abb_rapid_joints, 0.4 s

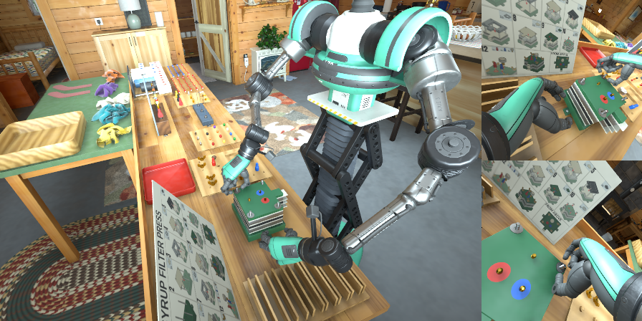R joints 43 18 -74 86 12 -68 66, 478 25 92, 0 1 -100, 100 9 0, 20, tips 16 23 106, 17 71 107, 6 44 73, -10 40 64, -22 39 57. L joints 37 51 -64 59 141 -53 -30, 449 246 87, -35 -76 -56, -94 30 17, 45, tips 15 -17 124, 24 -77 125, 7 -77 125, -10 -40 66, -21 -40 59. Torso joints 439. Base. Camera 735 661 719, -33 -74 -58, -90 44 -5
T_ROB_R: MoveAbsJ [42.7,17.8,-73.6,86.2,12.4,-67.6,66.4], vmax, fine, tool0;
T_ROB_R: g_MoveTo 19.9;
T_ROB_R: Set_thumb [16.5,22.5,106.4];
T_ROB_R: Set_index [16.8,70.9,107.5];
T_ROB_R: Set_middle [6.4,43.9,72.9];
T_ROB_R: Set_ring [-9.9,40.1,64.0];
T_ROB_R: Set_little [-21.7,39.3,57.4];
T_ROB_L: MoveAbsJ [36.8,51.3,-64.4,59.1,140.9,-53.4,-30.3], vmax, fine, tool0;
T_ROB_L: g_MoveTo 44.7;
T_ROB_L: Set_thumb [14.8,-16.9,124.4];
T_ROB_L: Set_index [23.8,-76.7,125.3];
T_ROB_L: Set_middle [6.6,-76.5,125.4];
T_ROB_L: Set_ring [-10.0,-40.4,66.2];
T_ROB_L: Set_little [-21.3,-39.6,59.4];
Set_torso [439.1];
Set_base [0.0,0.0,0.0];

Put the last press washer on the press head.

T_ROB_R: MoveAbsJ [43.3,18.5,-72.8,88.5,13.4,-69.5,65.8], vmax, fine, tool0;
T_ROB_R: Set_thumb [16.4,22.5,106.4];
T_ROB_R: Set_index [16.8,71.7,108.3];
T_ROB_R: Set_middle [6.3,43.8,74.2];
T_ROB_R: Set_ring [-9.9,40.1,65.8];
T_ROB_R: Set_little [-20.8,39.3,59.4];
T_ROB_L: MoveAbsJ [36.8,51.3,-64.5,59.2,140.9,-53.3,-30.3], vmax, fine, tool0;
T_ROB_L: g_MoveTo 45.0;
T_ROB_L: Set_thumb [15.0,-17.0,124.5];
T_ROB_L: Set_middle [6.7,-76.5,125.4];
T_ROB_L: Set_ring [-10.1,-40.5,66.4];
T_ROB_L: Set_little [-21.7,-39.6,58.8];
Set_base [0.1,-0.2,0.0];
